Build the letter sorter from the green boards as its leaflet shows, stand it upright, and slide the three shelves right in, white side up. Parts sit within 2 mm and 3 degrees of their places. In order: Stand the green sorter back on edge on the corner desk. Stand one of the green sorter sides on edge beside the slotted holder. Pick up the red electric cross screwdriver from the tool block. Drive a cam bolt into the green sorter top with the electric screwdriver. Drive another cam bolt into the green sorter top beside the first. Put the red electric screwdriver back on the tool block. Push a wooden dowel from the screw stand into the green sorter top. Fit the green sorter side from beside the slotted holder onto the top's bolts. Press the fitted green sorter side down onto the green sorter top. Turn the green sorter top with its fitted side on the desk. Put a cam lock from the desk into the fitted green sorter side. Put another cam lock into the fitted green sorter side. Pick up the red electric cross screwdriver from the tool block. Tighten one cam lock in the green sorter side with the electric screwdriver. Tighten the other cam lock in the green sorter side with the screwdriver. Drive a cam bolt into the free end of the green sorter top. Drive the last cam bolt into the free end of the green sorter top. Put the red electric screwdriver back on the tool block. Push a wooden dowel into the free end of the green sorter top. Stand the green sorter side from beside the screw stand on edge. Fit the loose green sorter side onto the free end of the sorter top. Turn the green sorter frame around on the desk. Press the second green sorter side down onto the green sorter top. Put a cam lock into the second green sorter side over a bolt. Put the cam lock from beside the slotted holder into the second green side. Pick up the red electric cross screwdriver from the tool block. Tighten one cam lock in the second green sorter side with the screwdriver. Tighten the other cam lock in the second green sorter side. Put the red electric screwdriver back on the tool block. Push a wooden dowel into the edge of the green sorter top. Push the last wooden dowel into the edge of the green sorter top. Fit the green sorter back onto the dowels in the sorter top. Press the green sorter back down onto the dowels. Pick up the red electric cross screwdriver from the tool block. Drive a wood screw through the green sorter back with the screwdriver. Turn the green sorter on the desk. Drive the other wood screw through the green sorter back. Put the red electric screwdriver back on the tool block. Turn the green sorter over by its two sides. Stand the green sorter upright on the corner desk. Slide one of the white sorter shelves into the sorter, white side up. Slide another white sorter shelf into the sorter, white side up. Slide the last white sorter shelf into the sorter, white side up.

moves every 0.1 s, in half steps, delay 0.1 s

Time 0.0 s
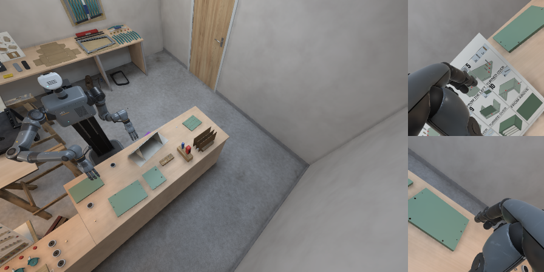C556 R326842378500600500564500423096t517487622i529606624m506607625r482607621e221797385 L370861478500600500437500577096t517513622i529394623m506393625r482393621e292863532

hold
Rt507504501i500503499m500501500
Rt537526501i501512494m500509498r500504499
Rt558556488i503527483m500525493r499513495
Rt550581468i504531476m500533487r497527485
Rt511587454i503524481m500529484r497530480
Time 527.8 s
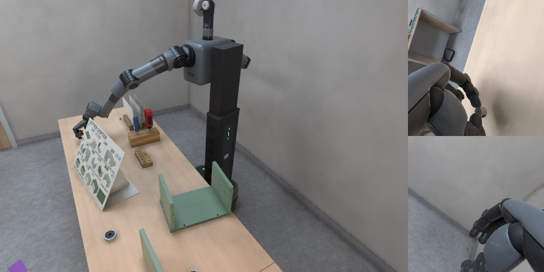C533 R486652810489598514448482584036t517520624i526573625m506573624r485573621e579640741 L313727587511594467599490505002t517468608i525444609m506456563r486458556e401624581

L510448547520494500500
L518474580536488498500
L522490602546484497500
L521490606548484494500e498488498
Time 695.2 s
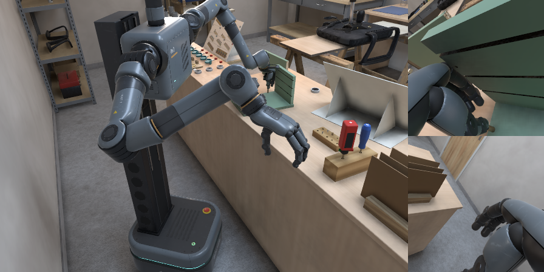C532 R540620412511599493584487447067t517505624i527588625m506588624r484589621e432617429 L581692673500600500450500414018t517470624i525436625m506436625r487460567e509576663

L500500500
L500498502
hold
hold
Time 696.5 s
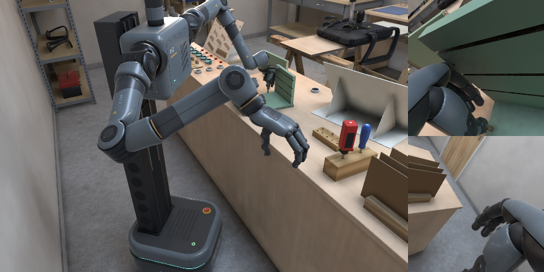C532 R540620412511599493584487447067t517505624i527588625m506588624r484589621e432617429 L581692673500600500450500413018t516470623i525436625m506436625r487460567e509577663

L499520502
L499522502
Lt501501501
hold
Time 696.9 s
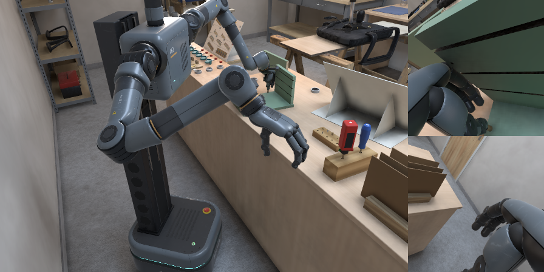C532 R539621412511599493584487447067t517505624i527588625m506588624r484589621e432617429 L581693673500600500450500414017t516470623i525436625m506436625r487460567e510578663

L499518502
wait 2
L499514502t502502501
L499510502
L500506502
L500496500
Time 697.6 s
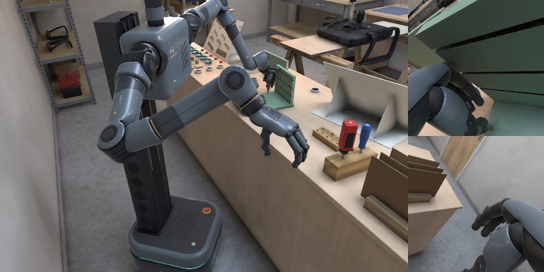C532 R540620412511599493584487447067t517505624i527588625m506588624r484589621e432617429 L581693674500600500450500413018t517470624i525436625m506436625r487460567e509577663

L500476498
L500452500t500501500
L500426500t499499500
L498410500
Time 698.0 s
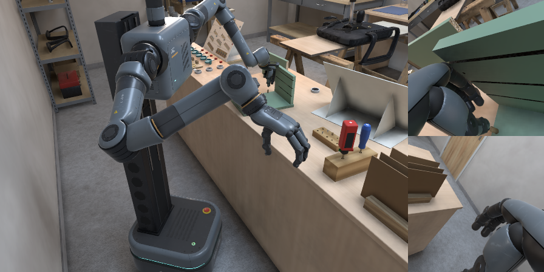C532 R540620412511599493584487447067t517505624i527588625m506588624r484589621e432617429 L581683674500600500450500413019t518471624i525436625m506436625r487460567e504573665

L500406500
L501406498
L500408494
L500424473500504500500
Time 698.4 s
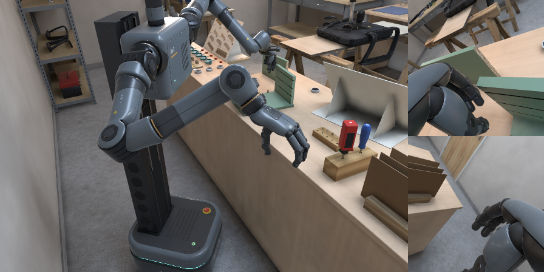C532 R540620412511599493584487447067t517505624i527588625m506588624r484589621e432617429 L581662673500600500450500414018t517470624i525436625m506436625r487460567e492566667

L498464435500512500500
L500498401502520501500
L500516386500524502500
L500522383500524500500
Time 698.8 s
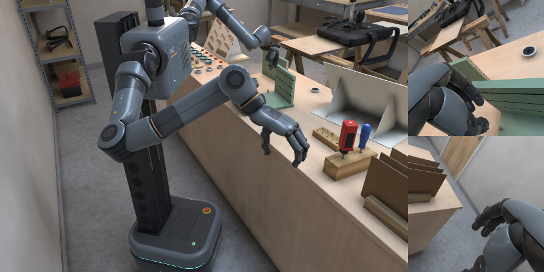C532 R540620412511599493584487447067t517505624i527588625m506588624r484589621e432617429 L581658657500600501441501420018t517470624i525436625m506436625r487460567e491565667

L498522383500524500500
L500522385498524500500
L504520384498524500500
L508520385500524500500e565516473
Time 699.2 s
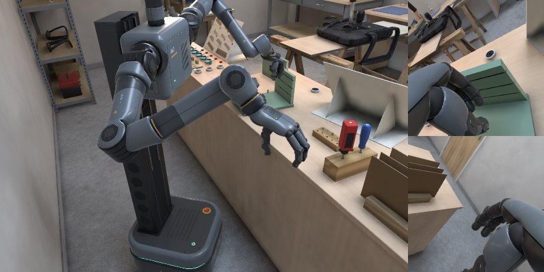C532 R540620412511599493584487447067t517505624i527588625m506588624r484589621e432617429 L581663631500600501427501432018t517470624i525436625m506436625r487460567e501569665

L516522385500526500500
L525520386498526500500
L529522392498524500500
L537520394500524500500
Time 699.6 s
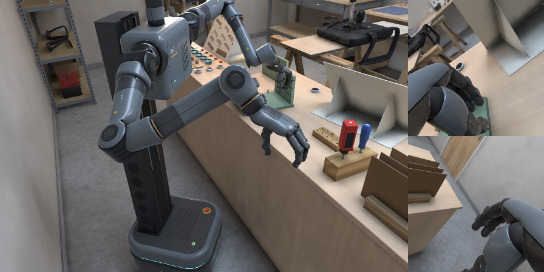C532 R540620412511599493584487447067t517505624i527588625m506588624r484589621e432617429 L585668606500600501415500447018t517470624i525436625m506436625r487460567e516573658

L546520394500526500500e571522437
L552520396498526500500
L558520403498524499500
L563520406500522498500
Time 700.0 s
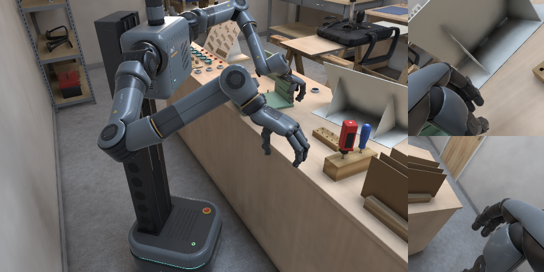C532 R540620412511599493584487447067t517505624i527588625m506588624r484589621e432617429 L598673581500600501406500466018t517470624i525436625m506436625r487460567e534580641

L570518408500524498500
L573518412498524499500e541522424
L575518411498524499500
L571516414500522498500
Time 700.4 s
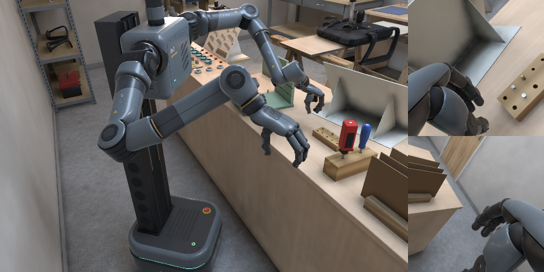C532 R540620412511599493584487447067t517505624i527588625m506588624r484589621e432617429 L612677563500600500402500481018t517470624i525436625m506436625r487460567e542585628

L565516422500520500500
L556514435500518498500
L542510454500512498500
L525506475500508498500
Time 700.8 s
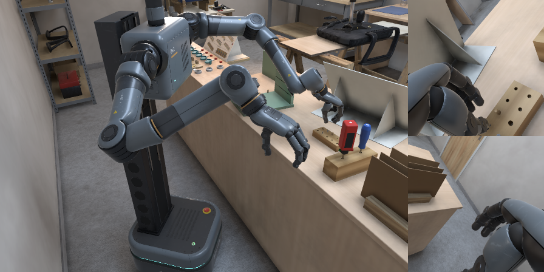C532 R540620412511599493584487447067t517505624i527588625m506588624r484589621e432617429 L626680546499600501400499497018t517470624i525436625m506436625r487460567e547593608

L510502491
hold
hold
hold
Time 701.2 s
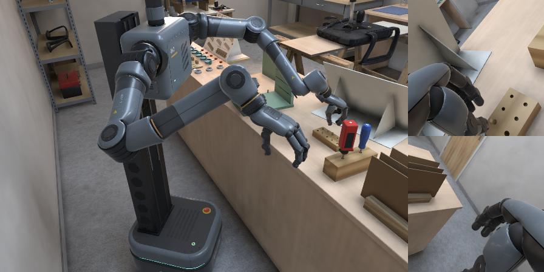C532 R540620412511599493584487447067t517505624i527588625m506588624r484589621e432617429 L627681544500600501400500498018t517470624i525436625m506436625r487460567e547594606

hold
L502518501e500506492
L502536501498500500500e497516488
L502542501
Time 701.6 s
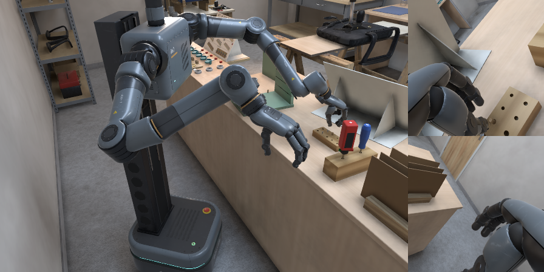C532 R540620412511599493584487447067t517505624i527588625m506588624r484589621e432617429 L627684545500600500400500498018t517470624i525436625m506436625r487460567e547595605

L502538501
L498534500
L500526500
L500514500
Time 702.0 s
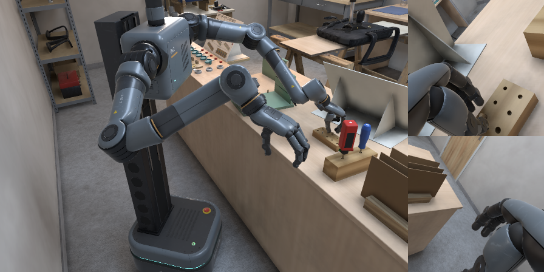C532 R540620412511599493584487447067t517505624i527588625m506588624r484589621e432617429 L627692545500600500400500498018t517470624i525436625m506436625r487460567e546602602

hold
hold
L498500500
hold
L500504500
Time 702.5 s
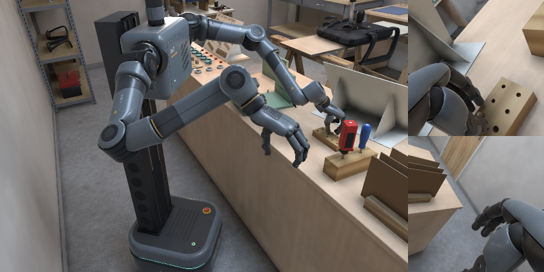C532 R540620412511599493584487447067t517505624i527588625m506588624r484589621e432617429 L627693545500600500400500498018t517470624i525436625m506436625r487460567e546602602

L500506500
L500506500
L500506500
L500506500
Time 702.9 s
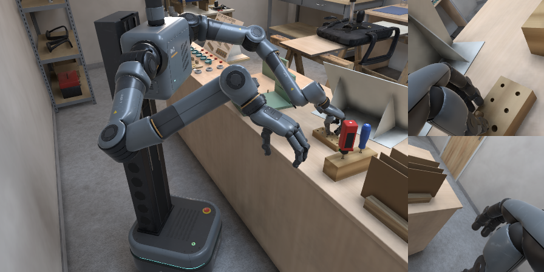C532 R540620412511599493584487447067t517505624i527588625m506588624r484589621e432617429 L628694545500600500400500498018t517470624i525436625m506436625r487460567e546603601

L500500500t500500499
hold
hold
hold
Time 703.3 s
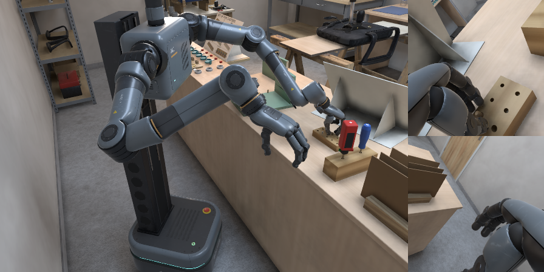C532 R540620412511599493584487447067t517505624i527588625m506588624r484589621e432617429 L628694544500600500400500498018t517470623i525436625m506436625r487460567e546603601

hold
hold
Lt500498500i500503500m500504500
Lt500496500i500505500m500505500
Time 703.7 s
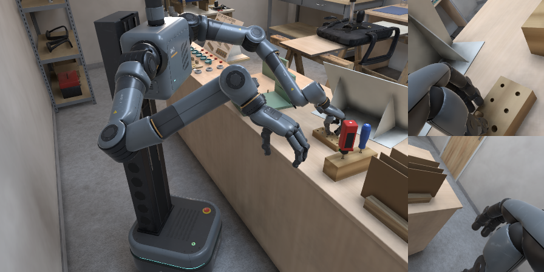C532 R540620412511599493584487447067t517505624i527588625m506588624r484589621e432617429 L628694545500600500400500498018t517470623i525436625m506436625r487460567e546603601

Li500505500m500505500
Lt500497501i500505500m500505500
Lt500497501i500505500m500505500
Lt500496500i499505500m500506500
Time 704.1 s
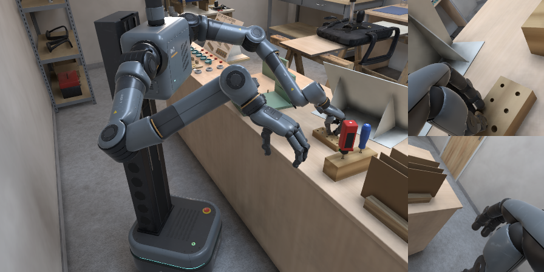C532 R540620412511599493584487447067t517505624i527588625m506588624r484589621e432617429 L628694544500600500400500498007t517466624i524443625m506443625r487460567e546603601

Lt500494500i499506500m500506500
Lt500494500
Lt500498499i500502499m500501499
Lt500495497i500503498m500502498r500500499
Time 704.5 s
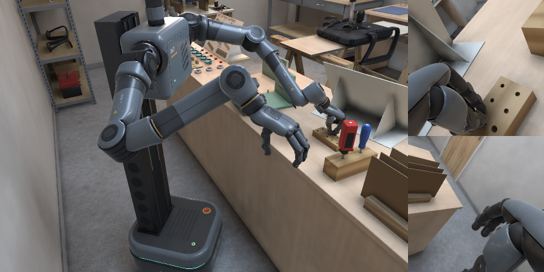C532 R540620412511599493584487447067t517505624i527588625m506588624r484589621e432617429 L628694544500600500400500498000t517463625i524447625m506448625r487460567e546603601

Lt501492497i500504498m500504498r500500497
Lm500504498
Lr500500497
Lr500500497
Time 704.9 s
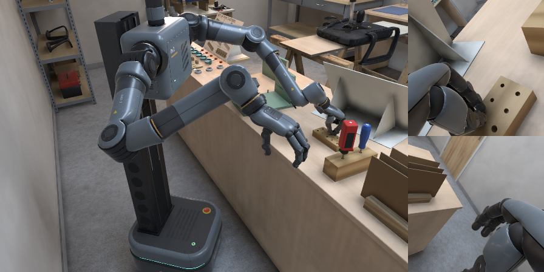C532 R540620412511599493584487447067t517505624i527588625m506588624r484589621e432617429 L628694545500600500400500498000t517461623i524447624m506449624r487460564e546603601

Lr500500497
Lr500500497
hold
Lr500499497
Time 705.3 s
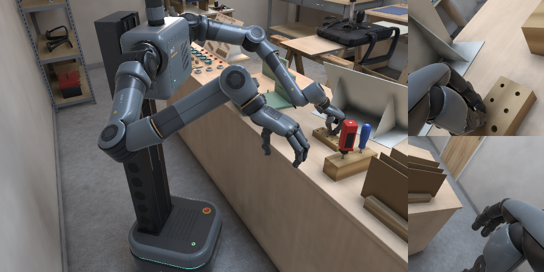C532 R540620412511599493584487447067t517505624i527588625m506588624r484589621e432617429 L628694544500600500400500498000t517461623i524447625m506449624r487460560e546603601

hold
hold
L498496500r500499499
L498486500
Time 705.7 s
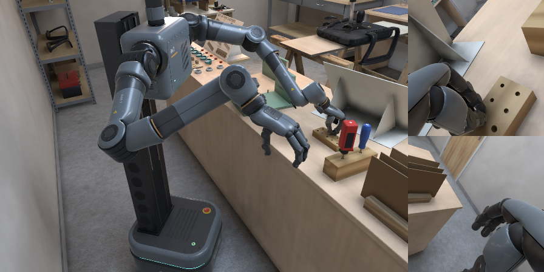C532 R540620412511599493584487447067t517505624i527588625m506588624r484589621e432617429 L627693545500600500400500498000t517461623i524447625m506449624r487458558e546603602

L500474500
L500468502
L500460502500502500500
L500442500500506500500
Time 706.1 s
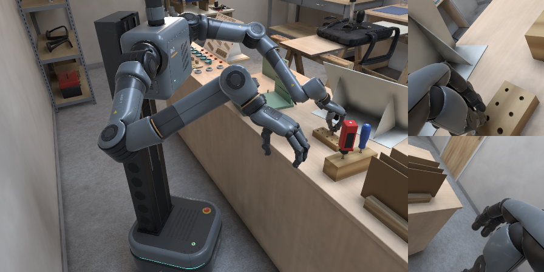C532 R540620412511599493584487447067t517505624i527588625m506588624r484589621e432617429 L627688545500600500400500499000t517461623i524447625m506449624r487458557e546600604

L500422500500510500500e506446525
L500402500500520500500e504430532
L500390500500530502500
L500384500500534502500
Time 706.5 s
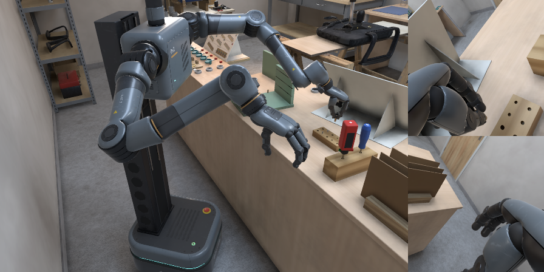C532 R540620412511599493584487447067t517505624i527588625m506588624r484589621e432617429 L628666545500600500401500513000t517461623i524447625m506449624r487458557e547585612

L500382500500534500500
L500382502500534500500
L497384505500536502500e485440524
L487388514500538502500
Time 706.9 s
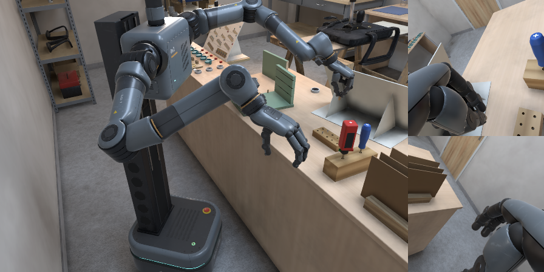C532 R540620412511599493584487447067t517505624i527588625m506588624r484589621e432617429 L627644545501600500407501536000t517461623i524447625m506449624r487458557e545575618

L474394527500542500500
L452414549500544500500
L436438567500544502500
L425466579500540502500
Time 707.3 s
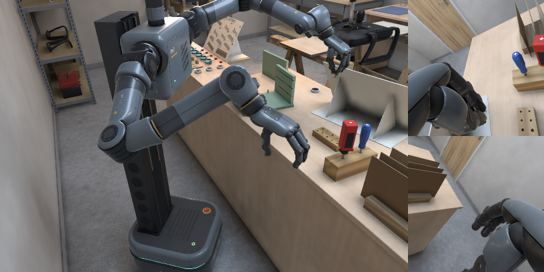C532 R540620412511599493584487447067t517505624i527588625m506588624r484589621e432617429 L618622554501600500425501566000t517461623i524447625m506449624r487458557e536564634

L420488584500536502500e436488584
L419500586502536501500
L420500584501534504500
L418502584501534504500
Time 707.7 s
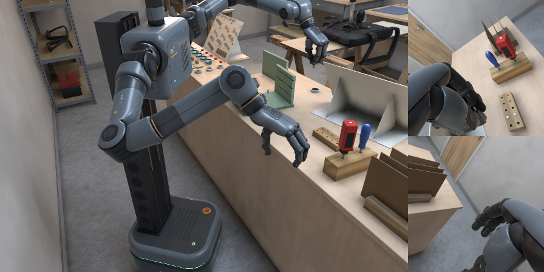C532 R540620412511599493584487447067t517505624i527588625m506588624r484589621e432617429 L602620570502600500443501582000t517461623i524447625m506449624r487458557e524563648

L418506584500534502500
L421518581501536504500
L428536576503536503500
L448568556501524504500
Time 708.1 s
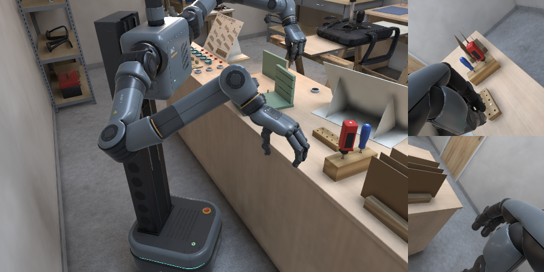C532 R540620412511599493584487447067t517505624i527588625m506588624r484589621e432617429 L582624590501600500470501595000t517461623i524447625m506449624r487458557e504563662

L469598534
L487614516
L495616505
L498608500
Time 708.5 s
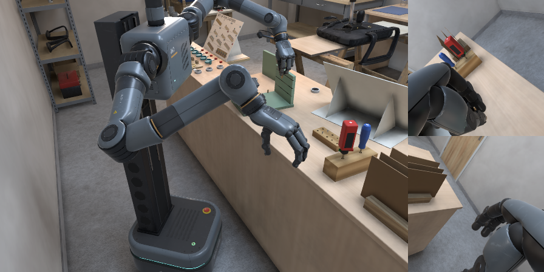C532 R540620412511599493584487447067t517505624i527588625m506588624r484589621e432617429 L578647594499600500474500596000t517461623i524447625m506449624r487458557e506566663

L500592500e532514488
L500568500
L500540500
L499520502
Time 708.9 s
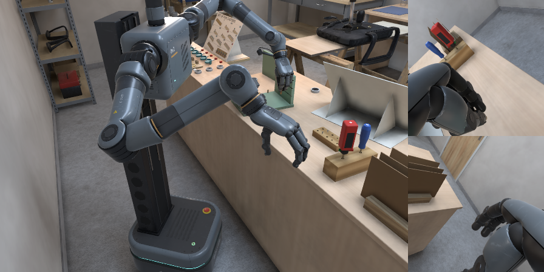C532 R540620412511599493584487447067t517505624i527588625m506588624r484589621e432617429 L578662594499600500474500596000t517461623i524447625m506449624r487458557e511569660

hold
L498500500
hold
L500500500 B500500501
